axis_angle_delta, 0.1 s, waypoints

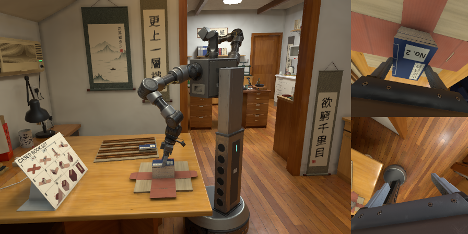R 416 -452 579, 0 0 -100, 0 -100 0, 110. L -60 611 103, 21 23 -95, -74 67 0, 84. Base. Camera -1046 1444 706, 70 -67 -25, -69 -72 -2

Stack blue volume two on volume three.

right position: 0.0 0.0 -0.1
left position: 0.0 0.0 0.0; rotation: 0.43 -0.83 0.34 0.1; gripper: 9.8
base: 0.1 0.0 0.0
